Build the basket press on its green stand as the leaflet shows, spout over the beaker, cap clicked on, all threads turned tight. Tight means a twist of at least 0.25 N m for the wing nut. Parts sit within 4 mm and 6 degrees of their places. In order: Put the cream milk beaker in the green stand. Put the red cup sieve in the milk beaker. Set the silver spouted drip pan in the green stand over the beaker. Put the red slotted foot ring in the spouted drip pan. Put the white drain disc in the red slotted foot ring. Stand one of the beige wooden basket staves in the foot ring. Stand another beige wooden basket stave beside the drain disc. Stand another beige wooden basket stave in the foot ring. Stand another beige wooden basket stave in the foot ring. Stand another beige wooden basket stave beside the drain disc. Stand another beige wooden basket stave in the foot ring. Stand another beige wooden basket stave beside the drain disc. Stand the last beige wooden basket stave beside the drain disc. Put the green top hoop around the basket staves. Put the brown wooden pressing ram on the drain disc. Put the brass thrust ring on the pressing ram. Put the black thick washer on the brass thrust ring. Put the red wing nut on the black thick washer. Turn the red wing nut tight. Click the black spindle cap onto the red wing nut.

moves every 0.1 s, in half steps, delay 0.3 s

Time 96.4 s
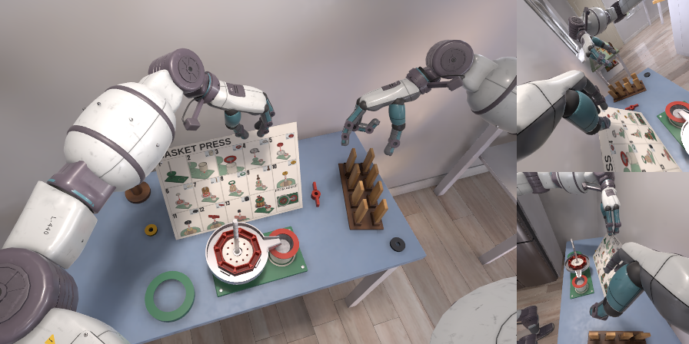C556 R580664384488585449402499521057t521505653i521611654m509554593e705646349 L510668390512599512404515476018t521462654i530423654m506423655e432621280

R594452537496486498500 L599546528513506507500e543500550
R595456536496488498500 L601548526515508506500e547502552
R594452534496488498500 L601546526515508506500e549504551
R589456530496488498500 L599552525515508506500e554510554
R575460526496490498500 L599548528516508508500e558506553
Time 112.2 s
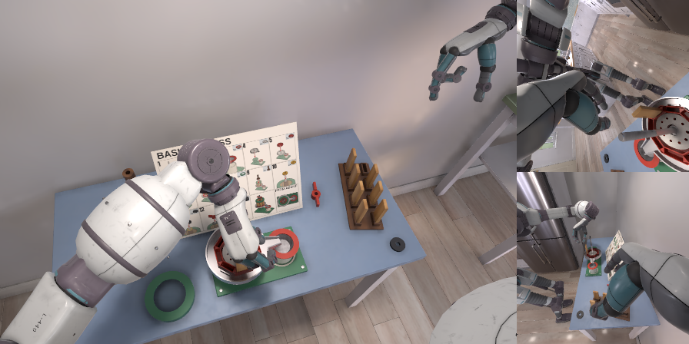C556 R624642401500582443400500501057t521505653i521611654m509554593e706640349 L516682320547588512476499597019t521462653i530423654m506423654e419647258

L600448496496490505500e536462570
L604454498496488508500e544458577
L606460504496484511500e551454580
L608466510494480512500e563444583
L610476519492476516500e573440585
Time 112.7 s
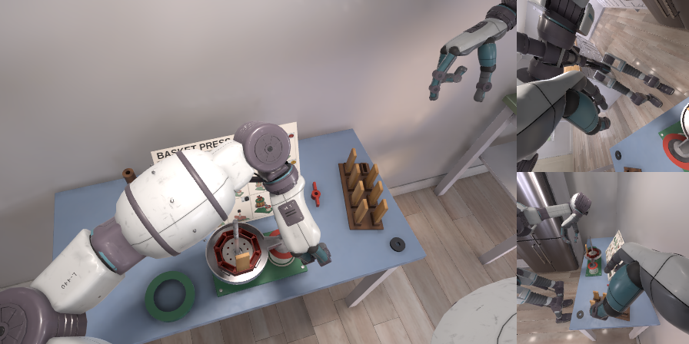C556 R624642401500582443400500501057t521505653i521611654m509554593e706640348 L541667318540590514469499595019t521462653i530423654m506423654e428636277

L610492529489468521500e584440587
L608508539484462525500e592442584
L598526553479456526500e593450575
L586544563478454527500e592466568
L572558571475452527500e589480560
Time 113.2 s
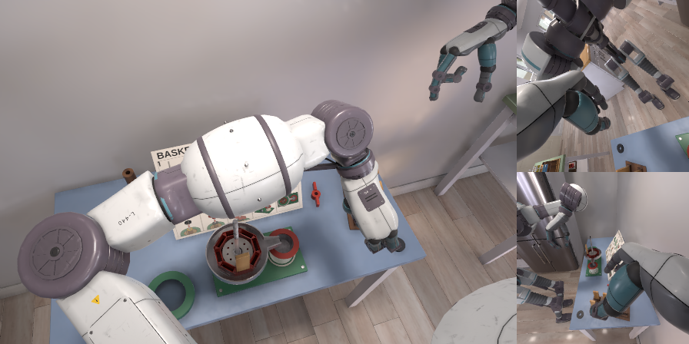C556 R624642401500582443400500501057t521505653i521611654m509554593e706640348 L569662323521597513448499586019t521462653i530423654m506423654e449620300

L560566575473454523500e580498552
L552574578473454521500e574518547
L545578579473456518500e571530544
L539580581474458515500e564540537
L536580580471460512500e558568533
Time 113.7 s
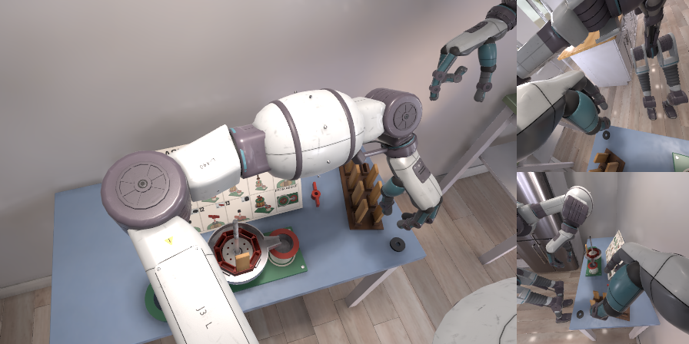C556 R624642401500582443400500501057t521505653i521611654m509554593e706640348 L587675339495600492419500558019t521462653i530423654m506423654e472617316

L534582580472460509500e553610530
L532584581473462508500e551640521
L531582580475464507500e559628515
L531576577475466504500e566606510
L527566565480472503500e559586505
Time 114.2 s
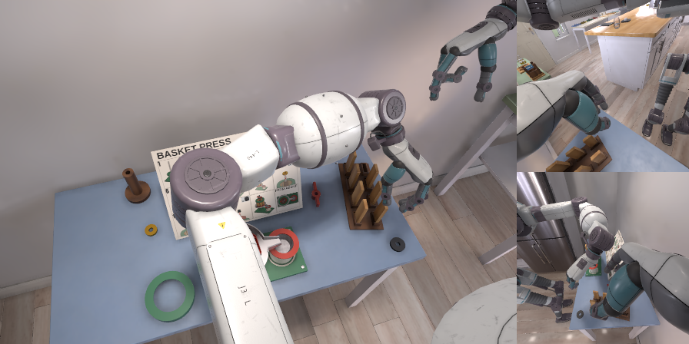C556 R624642401500582443400500501057t521505653i521611654m509554593e706640348 L598695358491592462403500525019t521462653i530423654m506423654e489639325

L522554549484478502500
L512532529
L501512512500494500500
L498502501
hold
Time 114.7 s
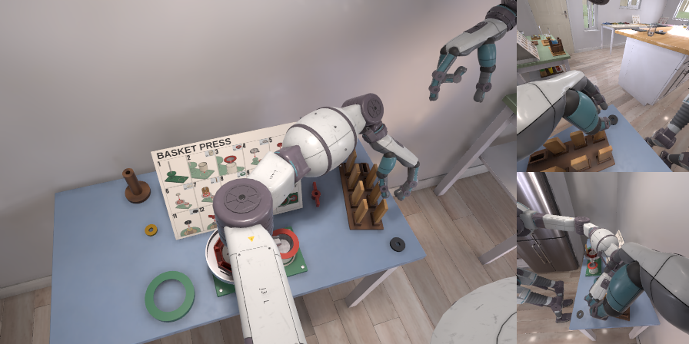C556 R624642401500582443400500501057t521505653i521611654m509554593e706640348 L605711373500582443400500500019t521462653i530423654m506423654e503658327

hold
Le502474506
L501500502e503446510
Le505422514
Le506426511
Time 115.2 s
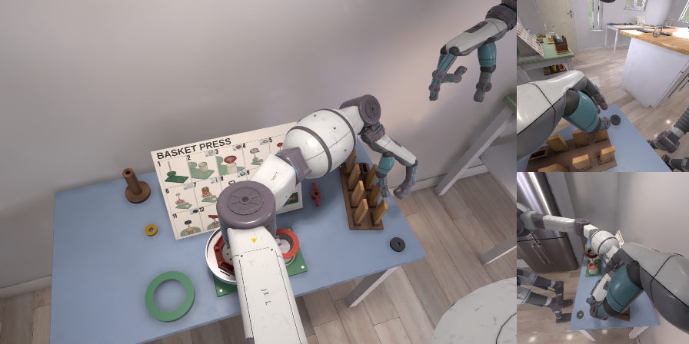C556 R624642401500582443400500501057t521505653i521611654m509554593e706640348 L605711374501583444400500499019t521462653i530423654m506423654e502658327

L500502500e509440508
Le512436506
Le520436507
Le525438506
Le521452504
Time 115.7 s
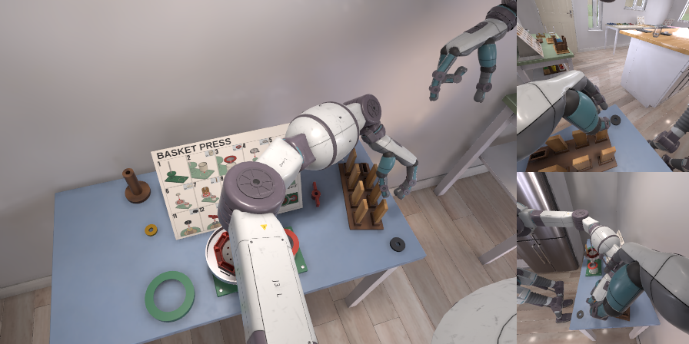C556 R624642401500582443400500501057t521505653i521611654m509554593e706640348 L606711374500583444400500499019t521462653i530423654m506423654e505640330

L500498500
hold
hold
hold
hold
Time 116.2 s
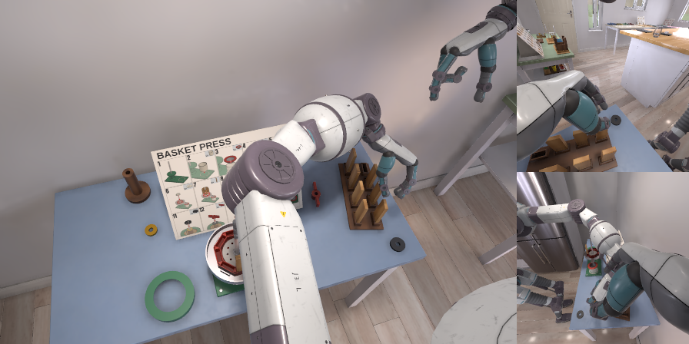C556 R624642401500582443400500501057t521505653i521611654m509554593e706640348 L606711374500582443400500499019t521462653i530423654m506423654e508630330

L500522500e497526500
L499542498e496550501
L499554498e494566499
L498552501e496566498
L500546500e498560497
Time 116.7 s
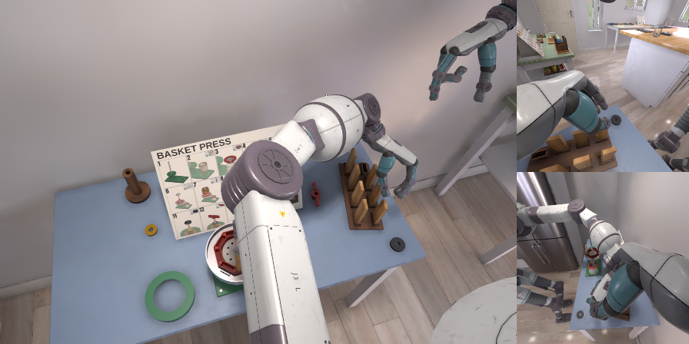C556 R624642401500582443400500501057t521505653i521611654m509554593e706640348 L605714374500583444400500499019t521462653i530423654m506423654e508635330

L500538500500500500500e499552496
L500530500e502542496
L499528498e502534496
L500516500e500518497
L500508500
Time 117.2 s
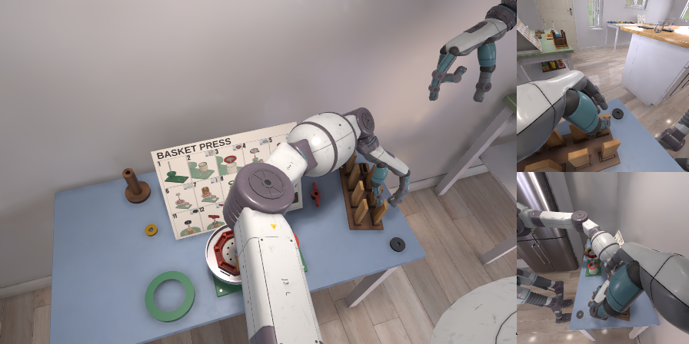C556 R624642401500582443400500501057t521505653i521611654m509554593e706640348 L605726374500582443400500499019t521462653i530423654m506423654e507650329

hold
hold
Lt500498500i500501500m500501500
Lt500494500i500504500m500505500
Li500504500
Lt500495500i500505500m500505500
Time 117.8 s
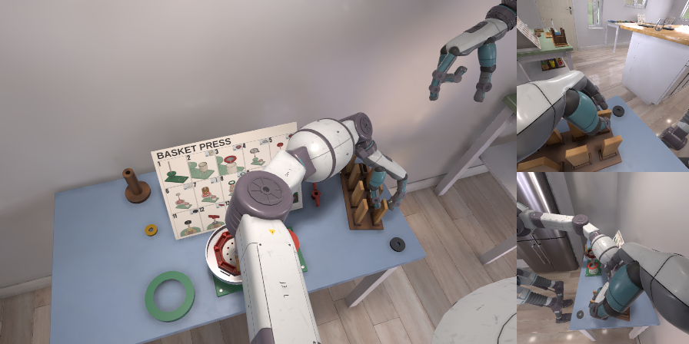C556 R624642401500582443400500501057t521505653i521611654m509554593e706640348 L605729374500582443400500499018t521461653i530423654m506423654e507652329

Lt500495500i500505500m500505500
Lt500499500i500505500m500505500
Lt500496498i500502499m500501499
Lt501489496i499505498m500502498
Lt502481494i499508497m501503498
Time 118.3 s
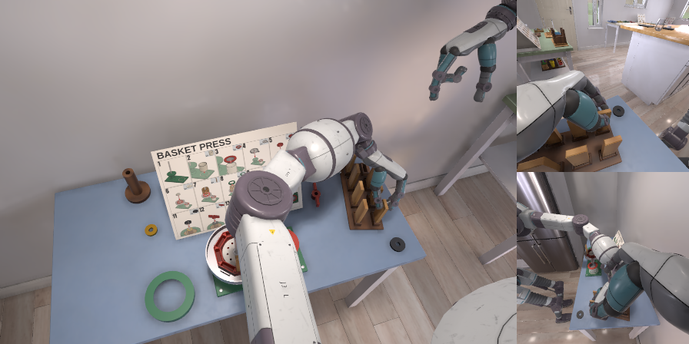C556 R624642401500582443400500501057t521505653i521611654m509554593e706640348 L605729374500582443400500499007t522457654i530429655m506430655e507652329

Lt502481494i499510496m501505498
Lm501506497
Li500511496
L500498500
L500484500e494502499
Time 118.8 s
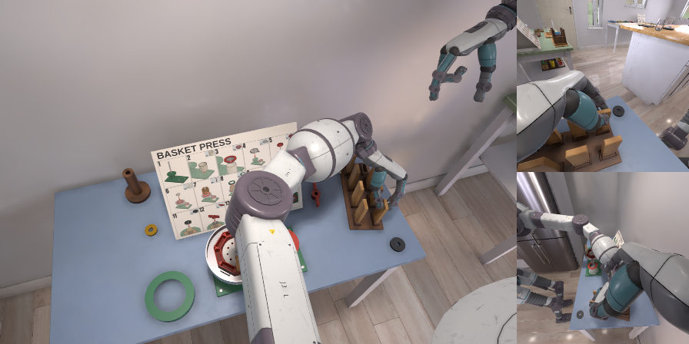C556 R624642401500582443400500501057t521505653i521611654m509554593e706640348 L605729374500582443400500499005t522454653i529429654m506429654e507652329

L500466500e488506497
L499448498e482508496
L499432498e478510494
L500416497e481512495
L499406498e482500496
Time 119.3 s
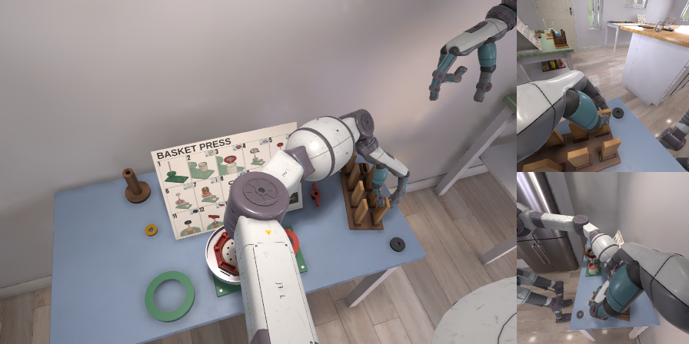C556 R624642401500582443400500501057t521505653i521611654m509554593e706640348 L605723374500583444400500499005t522454653i530429654m506429654e505653328

L498408501e488476501
L499420498e494466505
L493440498497498500500e484470499
L481460495497494500500
L454472490500486500500
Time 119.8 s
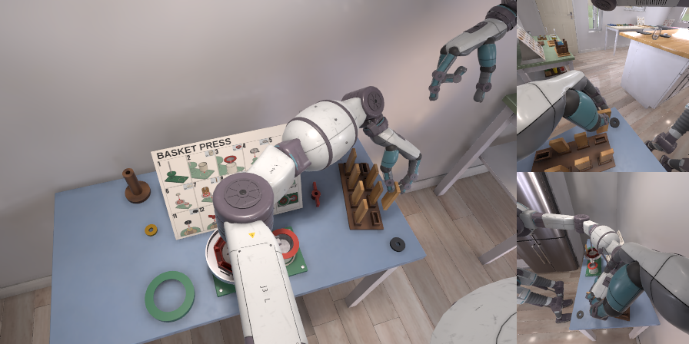C556 R624642401500582443400500501057t521505653i521611654m509554593e706640348 L605700374500583444400500499005t522454653i530429654m506429654e500650328

L429474483500480500500
L404476480499476498500e384488457
L393480479499474498500e376484446
L389484479499472498500e376486436
L390492478497472500500e384494430
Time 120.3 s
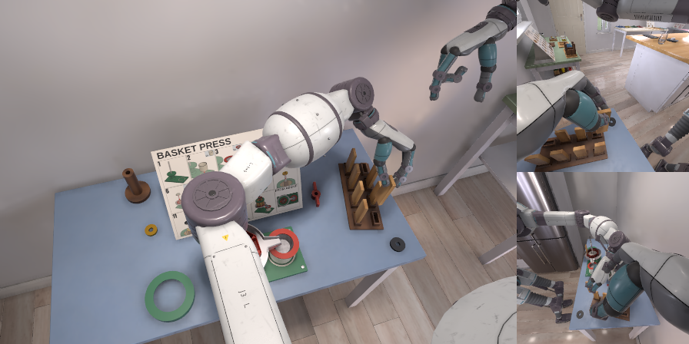C556 R624642401500582443400500501057t521505653i521611654m509554593e706640348 L592692371508583444401500486005t522454653i530429654m506429654e481646322

L389494479498474501500e393496426
L389498479500474500500e395494419
L389500479499472498500e402494414
L390500478499472498500e409494411
L389502477500472500500e416494406
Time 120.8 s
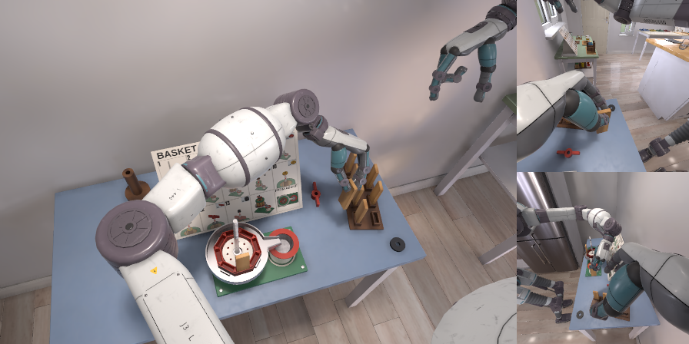C556 R624642401500582443400500501057t521505653i521611654m509554593e706640348 L563689365522583448408500462005t522454653i530429654m506429654e451643302

L389506477498472501500e420494402
L391508475498470501500e428496399
L392510474498468501500e434496397
L391510473500468500500e438496389
L391514470500466500500e445496388
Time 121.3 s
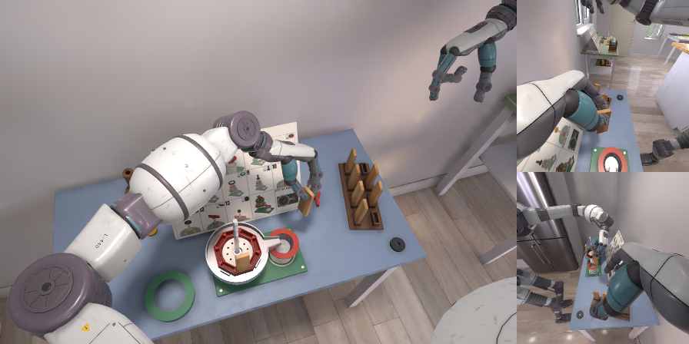C556 R624642401500582443400500501057t521505653i521611654m509554593e706640348 L535690359535582455421500438005t522454653i530429654m506429654e429642277

L400514468500466500500e452496388
L410518468500466500500e461500394
L432518474500470500500e473496415
L453514481498478501500
L479508489498488501500
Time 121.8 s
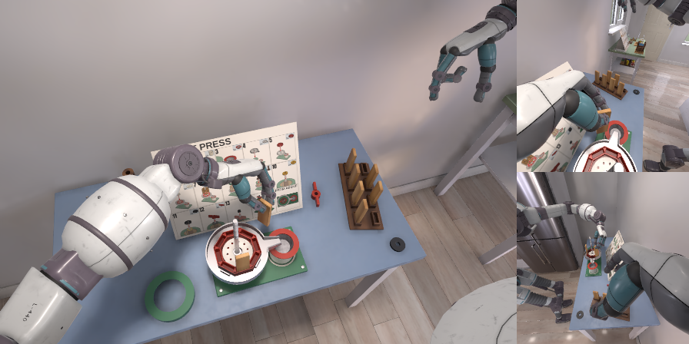C556 R624642401500582443400500501057t521505653i521611654m509554593e706640348 L508694352547582469444500417005t522454653i530429654m506429654e415641248

L493502498
hold
hold
L498500494502500499500
L494502489503500498500
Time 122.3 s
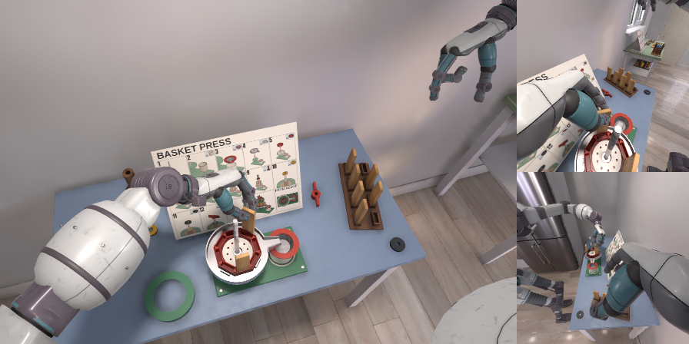C556 R624642401500582443400500501057t521505653i521611654m509554593e706640348 L502696349550582473454500411005t522454653i530429654m506429654e413640239

L493504488
L493504490502502499500
L496506495503502500500
L498510497
L500512497
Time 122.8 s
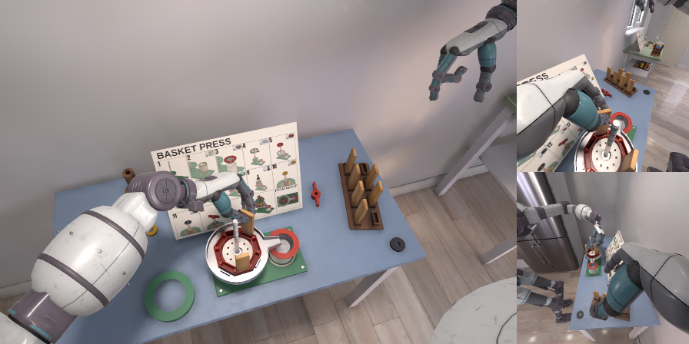C556 R624642401500582443400500501057t521505653i521611654m509554593e706640348 L501696347551582475453502412005t522454653i530429654m506429654e412642236

L500514497
L500516500
L500518500
L501522502
L500526500
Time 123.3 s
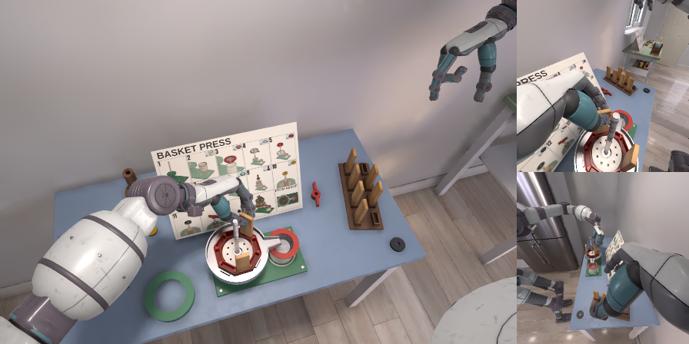C556 R624642401500582443400500501057t521505653i521611654m509554593e706640348 L501700347550583475453502412005t522454653i530429654m506429654e412643236

L500518500
hold
hold
L500502500
hold
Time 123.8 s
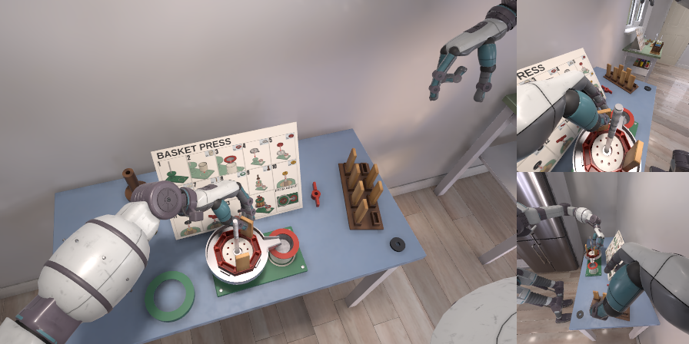C556 R624642401500582443400500501057t521505653i521611654m509554593e706640348 L501704347551583475453502412005t522454653i530429654m506429654e412646236

Rt500498501i501503501m499500505
Rt500492501i504508501m499504524 Lt502484495
Rt500486500i506511501m497529550
Rt500485499i507511500m497566554
Rt500489498i505509499m499563535
Ri503506498m501542510
Rm501521500
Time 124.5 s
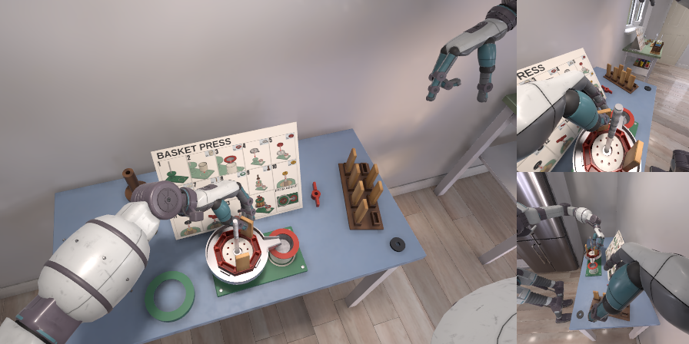C556 R624642401500582443400500501091t521491653i527624655m505581644e706640348 L501704347551583475453502412005t522454653i530429654m506429654e412646236

hold
R497502500t500502501i500495501m500497500 Lt501488496i500508497m500505498
R486520498t500505501i500491501m500489499 Lt500496499i500503499m500502499
R474542495t500508502i500489501m500489500 Lt500501500i500499500m500499500
R461562492t500510501i500490500m500491500
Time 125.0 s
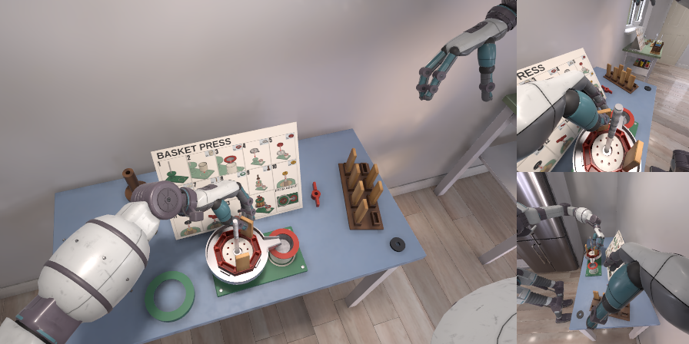C556 R624642401500582443400500501119t521486652i530628654m506628655e706640348 L501704347551583475453502412005t522454653i530429654m506429654e412646236

R452576486t500511500i500490500m500491500 Lt500501500i500499500m500499500
R447584480t500509500i500490500m500490500 Li500499500m500499500
R449586476i500489500m500489500 Lt500502500i500497500m500497500
R453588471501500502500t500503498i500489500m500489500 Lt500504500i500496500m500496500
R453588465501498502500t500505499i500489500m500489500e507508492 Li500497500m500497500
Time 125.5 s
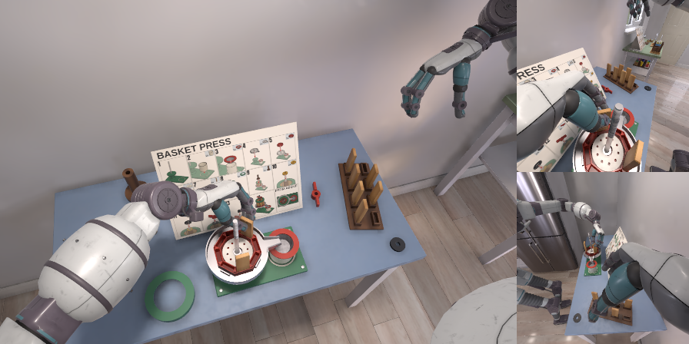C556 R614658398500582442400501500088t521502655i530610655m506610654e707644348 L501704347550583475453502412009t522456653i530427655m506427654e412646236

R456588463t500508500i500489500m499489500 Li500499500
R458588462t500510500i500489500m499489500 L500496500e499492498
R461590459t500511500i500489500m500489500 L500474500e499482498
R464590460t500511500i500489500m500489500 L500450500e498476497
R468590461501500502500t500511500i500489500m500489500 L500440500e498476497
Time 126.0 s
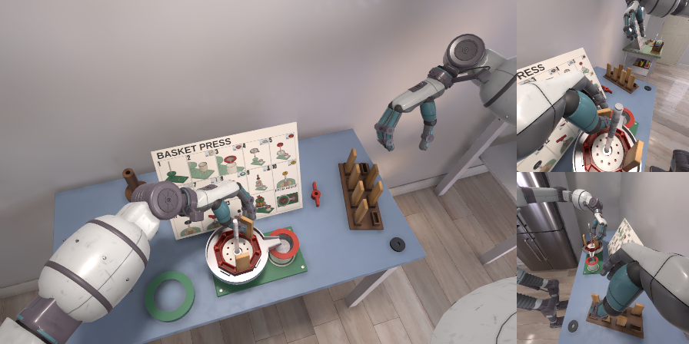C556 R602682389501582443400500499062t521510653i530593655m506593655e708648346 L501704347551583475453502412016t522460653i530423655m506424654e412645236

R469592463t500511500i500495500m500495500 L497444500e499480498
R470590465500498500500t500511500i500495500m500495500 L484448502e498478494
R474588469t500511500i500497500 L468450504501500502500e497478490
R477576477t500511500 L446440506505500504500e497478482
R484558482t500503499i500496499m500498499 L430430503506502505500e495474474
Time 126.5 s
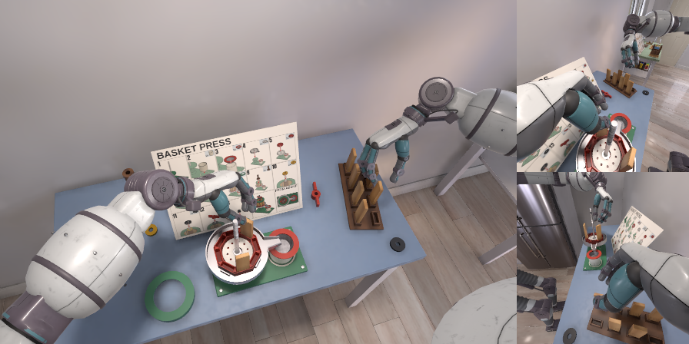C556 R593705379501582442400500498033t521527653i530580655m506580655e707654346 L500690347550583475453502412016t522460653i530424655m506424654e412639235

R493532490t501510497i500492497m500495498 L417428500507504510500
Rt500501500i500501500m500499500 L412430500508504511500
Rt500502501i500503501m500501501 L407432500508502511500
Rt499497501i500504501m500502501 L404436500508502511500e498474481
Rt500507498i500495499m500498499 L404438500507504510500e499472486
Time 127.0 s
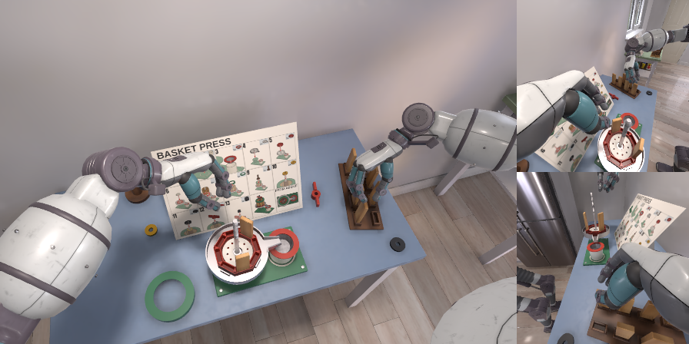C556 R590718375501582442400500498014t522539652i530573653m506575653e706658346 L481673348544587480451505413016t522460653i530424655m506424654e411633229

R500500500t500501500i500501500m500501500 L404438500507504510500
L406436502507502510500
Ri500503501 L406438502504502509500
L407436503503502508500e503476510
L411440505504500505500e503476510
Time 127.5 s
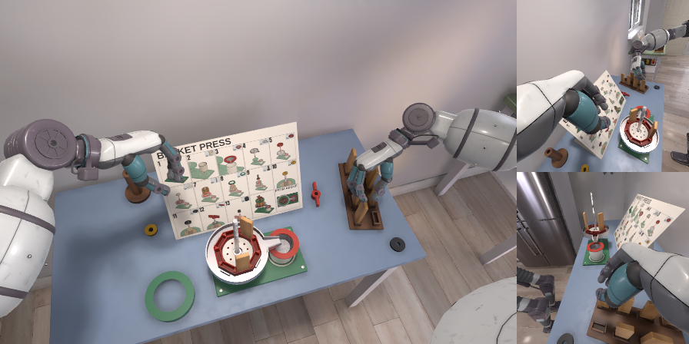C556 R590718375501582443400500498016t522540652i530576654m506577654e706658346 L455657348537592486449507414016t522460653i530424655m506424654e410628224

L425446504502500503500e504476515
L441462502
L467472503
hold
hold
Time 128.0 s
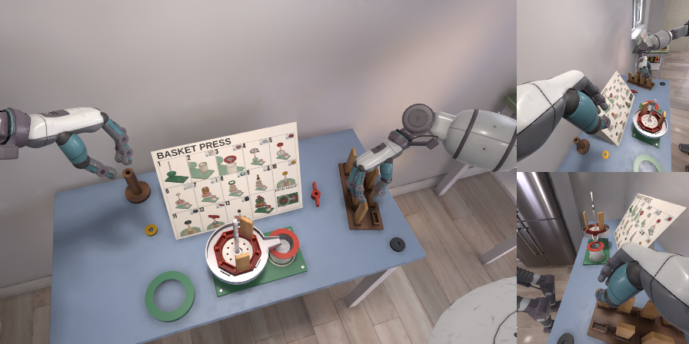C556 R590718375501582443400500498018t521539653i530577655m506577654e706657346 L434642349533594489448508415016t522460653i530424655m506424654e411622227

hold
R497516500
R497530500
R497538500
R497534500501502502500
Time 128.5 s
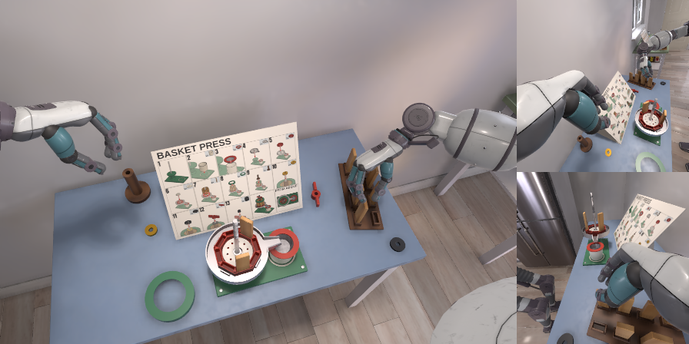C556 R590719375501582443400500498018t521539653i530577655m506577654e705658346 L432641349533594488448507415016t522460653i530424655m506424654e411622228

R499530498
R502524499500500500500
hold
R500506500 L500500500
hold
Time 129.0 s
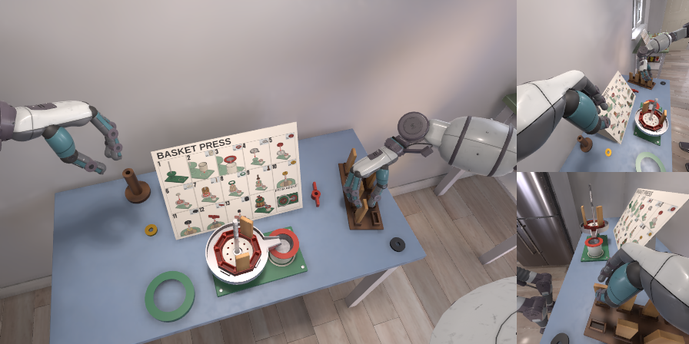C556 R589728374501582443400500499018t521539653i530577655m506577654e705661346 L432641349533594488448507415016t522460653i530424655m506424654e411622228

hold
Rt500501500i500498500m500498500
Rt500505500i500495500m500495500
Ri500495500
Ri500495500m500495500
Rt500504500i500495500m500495500
Rt500499500i500494500m500495500
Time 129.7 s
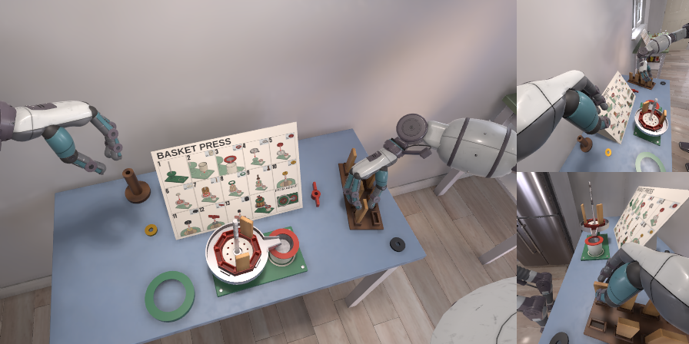C556 R589728374501582443400500499012t522541653i530574655m506574654e704661346 L432641349533594488448507415016t522460653i530424655m506424654e411622228

Rt500502499i500498499m500499499
Rt501510497i500495497m500499498
Rt502518494i500492496m500498498
Rt502518494i500490496m501495498
hold
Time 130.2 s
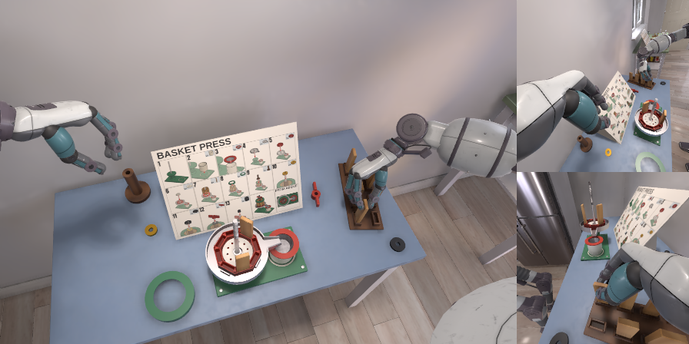C556 R589728374501582443400500499007t522542653i530569655m506570654e704661346 L432641349533594488448507415016t522460653i530424655m506424654e411622228

Rt501515495i499489496
R500498500
R501484502
R500468500
R497460500
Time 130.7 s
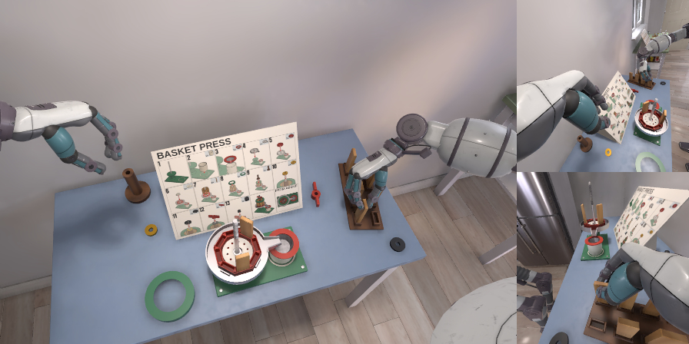C556 R589728374501582443400500499005t522545652i530569654m506570654e704661346 L432641349533594488448507415016t522460653i530424655m506424654e411622228

R492460496
R476460488
R460460480500498500500
R438456472500494500500
R423452465500492500500e460510533
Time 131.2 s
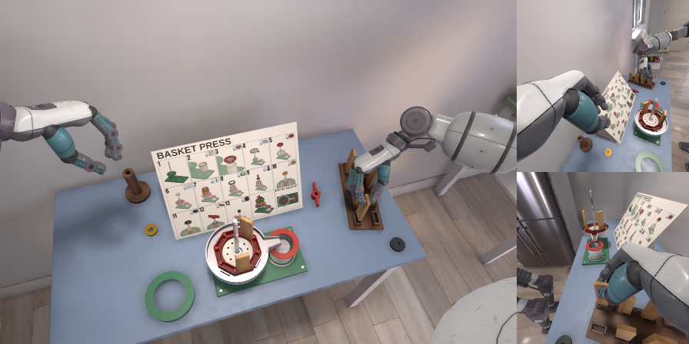C556 R587719373501582443400500499005t522545652i530569654m506570654e705659347 L432641349533594488448507415016t522460653i530424655m506424654e411622228

R414452463498492501500e450512540
R409456464498492501500
R407460460500492500500
R405458462501492502500
R405464462500490503500e421518545
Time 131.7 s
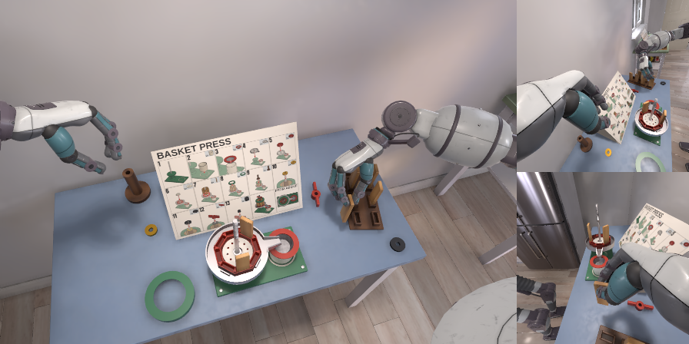C556 R568707365505582443400500492005t522545652i530569654m506570654e694663355 L432642349533594488448507415016t522460653i530424655m506424654e411622228

R405468462498490501500e414514546
R402470461500490500500e410514544
R402474461500490500500e405514540
R402478461501490502500e400514536
R402480461501490502500e399512532
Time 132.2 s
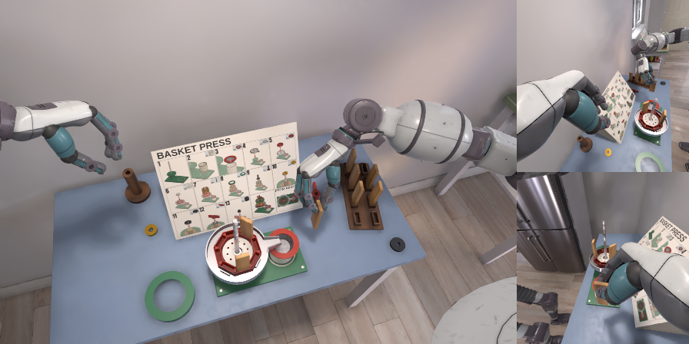C556 R543698354510582443401500483005t522545652i530569654m506570654e672668367 L432641349533594488448507415016t522460653i530424655m506424654e411622228

R402488461500490503500e395512527
R406496463498490501500e399510522
R423506468500490500500
R442510477501494502500
R469508489501498502500
